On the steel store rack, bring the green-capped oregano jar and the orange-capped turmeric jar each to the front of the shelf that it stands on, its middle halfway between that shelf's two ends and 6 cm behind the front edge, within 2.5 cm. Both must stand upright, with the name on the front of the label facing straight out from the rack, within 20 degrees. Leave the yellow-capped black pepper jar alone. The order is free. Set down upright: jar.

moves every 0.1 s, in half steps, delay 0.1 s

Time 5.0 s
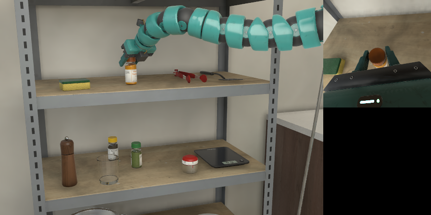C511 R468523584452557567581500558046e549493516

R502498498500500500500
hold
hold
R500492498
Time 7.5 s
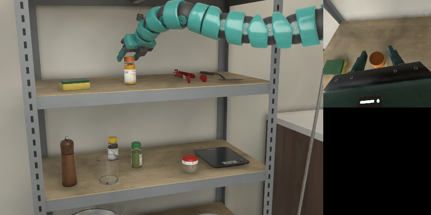C511 R468518584452557567581500558060e549490517

R500510496
R500516496500502500500
R502516496
R504512496
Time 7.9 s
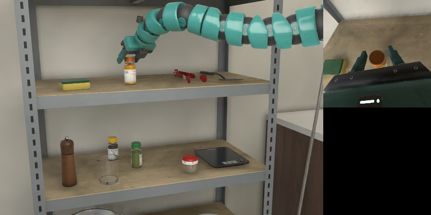C511 R468521584453557567582500558060e549491516

R504506498
R502502500
R502500500500500500466
R502498498
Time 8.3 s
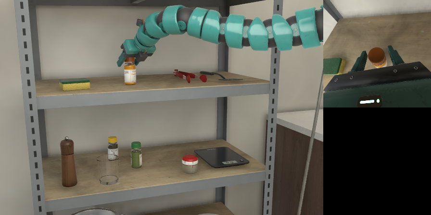C511 R468523583453557567582500557060e549493516

hold
hold
hold
hold
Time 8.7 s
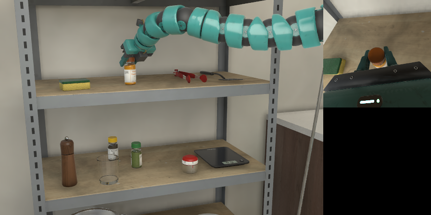C511 R468523583453557567582500557039e549493516

R502496500
R502486500
R502478498
R502476496
R502478496
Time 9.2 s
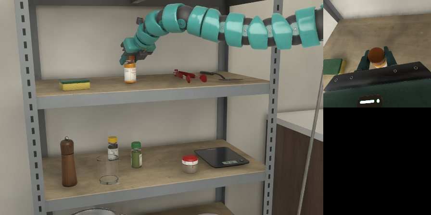C511 R468521583453557567582500557038e549492516

R502486498
R502494498
hold
hold
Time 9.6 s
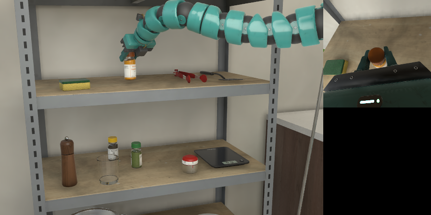C511 R468518583453557567582500557038e549490516

R506498495500504500500
R511496493500510500500
R519496490500518500500
R527494487500524500500
R536492482502530500500
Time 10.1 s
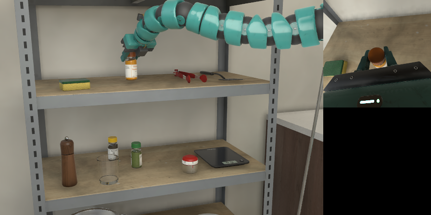C511 R470518582457557570586500552038e547491513

R544492477502534500500
R549494474500536500500
R555496474500538500500
R559494471500538500500
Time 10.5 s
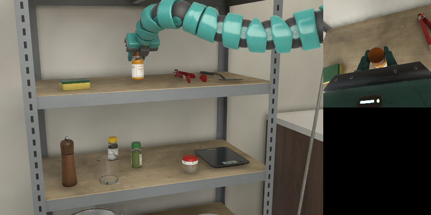C511 R479518578474557578595500531038e544493505

R559496469500538500500
R555498472500534500500
R550500476502530500500
R546504479500526498500
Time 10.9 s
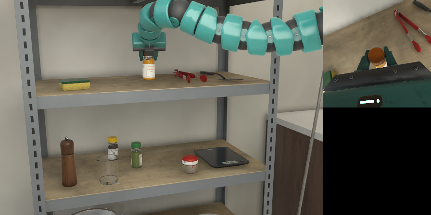C511 R490517573494557582600501506038e542494497

R538506482500522498500
R529512487500518500500
R519520490500514500500
R509518493
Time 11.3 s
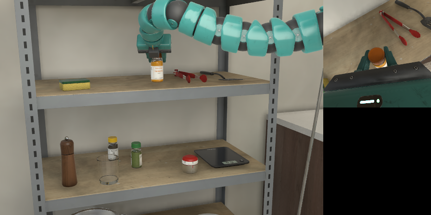C511 R498519569508557582600500490038e541494493

R504514498
hold
R504502498
hold
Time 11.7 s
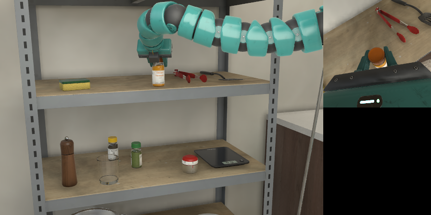C511 R499523569511557581599500487038e541495493

R502498498
hold
R502498498500500500540
R502498498500500500540
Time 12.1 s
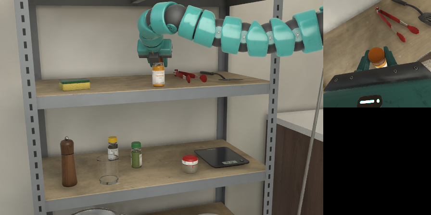C511 R499523569511557581599500487038e541495493

R502498498500500500540
R502498498500500500540
R502500498500500500520
hold
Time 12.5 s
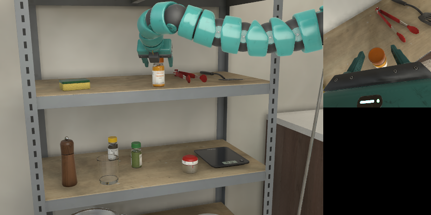C511 R499523569511557581599500487078e541495493

hold
hold
R501498494
R500502486498500500500
R495506472496498502500
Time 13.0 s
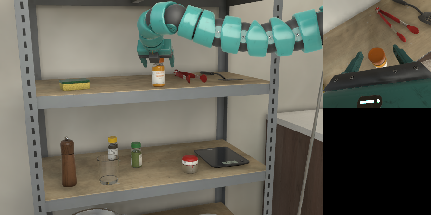C511 R499523569511557581599500487086e541495493

R491510457492496503500
R480510444488492503500
R462510434487488508500
R448506431483482512500
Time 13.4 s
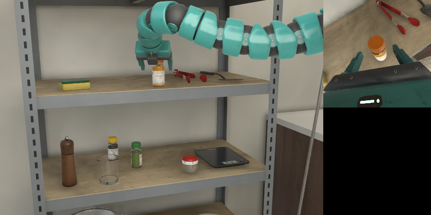C511 R496525560507562578600501490086e541497489

R440502436479476514500
R442498448480474516500
R442496454482472518500
R447494462484472520500
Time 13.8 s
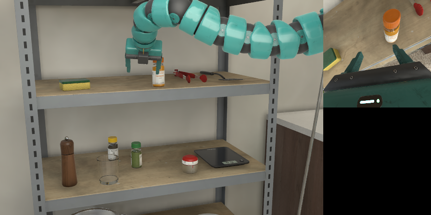C511 R484526547489571569599510506086e542494486

R450494463484470520500
R454496465486468520500
R460496466488468521500
R466496464491468523500
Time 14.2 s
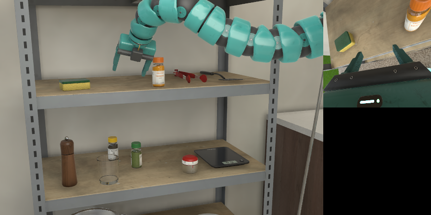C511 R473526539466576556594525524086e545496488

R470498463495468523500
R473496459497468523500
R477500458498468520500
R479496454500468522500
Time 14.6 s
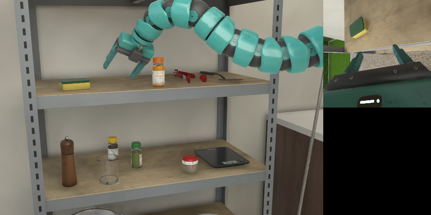C511 R466525532443571541581540543086e550503489

R487498453504470520500
R489498453506470519500
R491494459506474517500
R494498464506480513500
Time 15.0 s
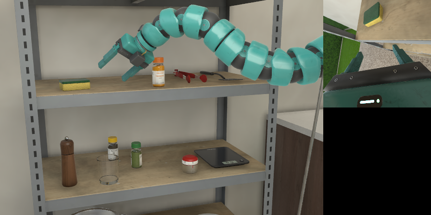C511 R462524522425561527562550560086e556511486

R495496474505488509500
R498498486502494504500
R501500492
hold
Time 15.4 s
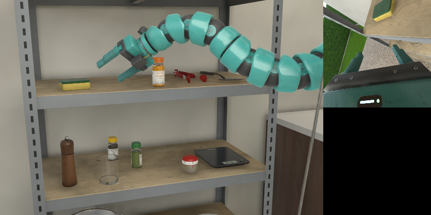C511 R461524517419554521552552568086e559515484

hold
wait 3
R502502498
R502510498e500514502
R502520498
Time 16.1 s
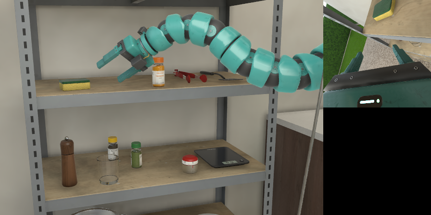C511 R461524517419554521552552568086e559515484

R502528498e500532502
R502536498e500540502
R502546496e500550500
R502550498e502552502
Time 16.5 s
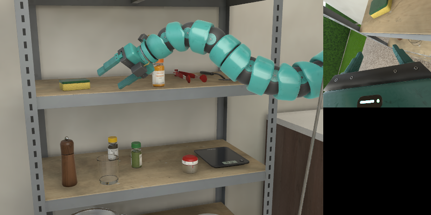C511 R461531517419555521552552568086e559521484

R500554496e502554500
R502552498e502552502
R502544498e502548500
R502544500e502548502
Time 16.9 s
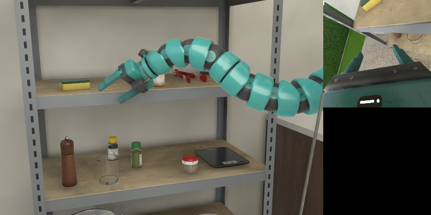C511 R461542517419555521552552568086e559532484

R502544498e500546502
R502544498e502546502
R502544498e500548502
R500544496e500548502
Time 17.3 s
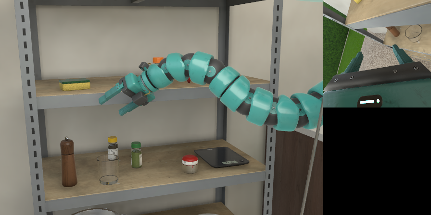C511 R461552517419554521552552568086e559542484

R500544496e500548502
R502544500e502548502
R502548500e502550502
R502548498e502548502
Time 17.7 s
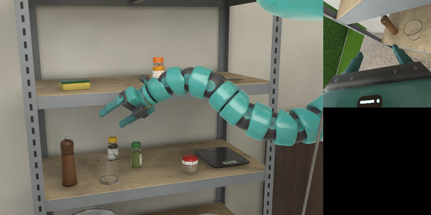C511 R461562517419554521552552568086e559552484

R502544498e502546500
R502544498e500548502
R502544496e500548502
R500546496e502548502
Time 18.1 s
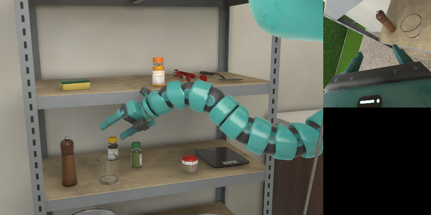C511 R461572517419554521552552568086e559562484

R500544498e500548502
R502544498e500548502
R502544498e502548500
R502544500e502548502
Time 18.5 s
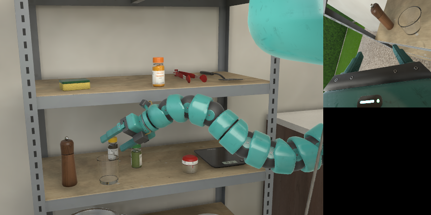C511 R461582516419554521552552568086e559572484

R502540498e500544502
R502530498e498538502
R502520498
R500512498
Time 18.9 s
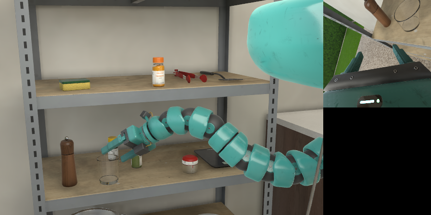C511 R461591517419554521552552568086e559581484

hold
hold
hold
R505502508502498502500
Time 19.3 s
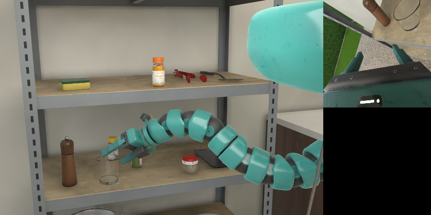C511 R461592517419554521552552568086e559583484

R510502521504498502500
R517504540508500501500
R522506556512500501500
R531508575516498502500
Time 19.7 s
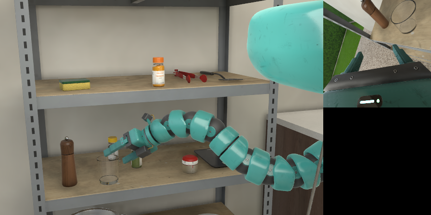C511 R463593521418553522551550570086e560584486

R538506588518496502500
R543506594522496502500
R543506594524498499500
R545508594524498497500
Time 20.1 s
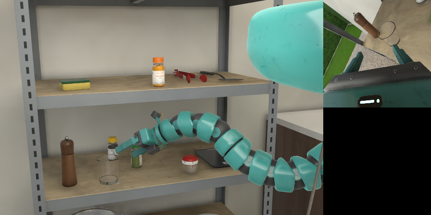C511 R470595539417549527549541577086e565589496

R547508593524498497500
R547508593524498497500
R547508593524498495500
R543504592523498493500
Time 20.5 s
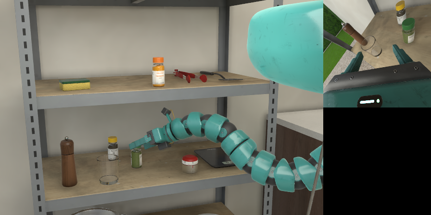C511 R479596560417545534549526584086e571593507

R536502589521498494500
R521502578517498494500
R507502564516500496500
R497500543510500497500
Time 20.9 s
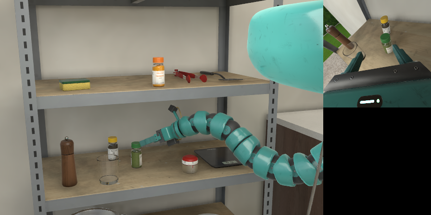C511 R486598579419543539548511587086e576593520

R493500523506500497500
R495498511
hold
hold
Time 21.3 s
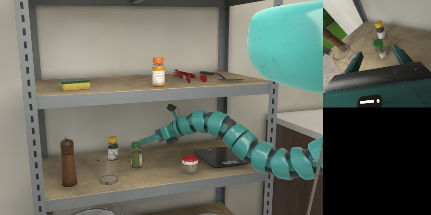C511 R485598585420543541548505588086e576591525

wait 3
R498500496
hold
R498500498
hold
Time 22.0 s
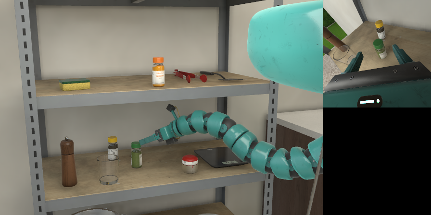C511 R485598585420543541548505588086e576592525

hold
hold
R490504503
R479510510
R466518520502500498500
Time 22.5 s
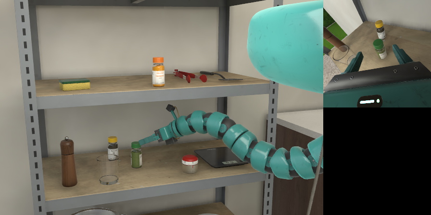C511 R484599586420542541548505588086e576591525

R457520527504500498500
R453524527504500496500
R455524525
R462518520502502498500
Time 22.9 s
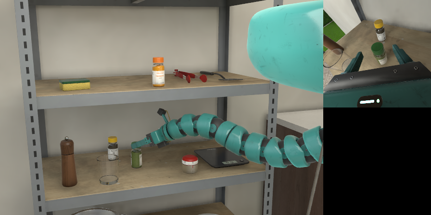C511 R475604591421544542548503588086e571585531

R474516515502502498500
R481512506502502498500
R487506506e485480508
R492504503502500500500e491490505
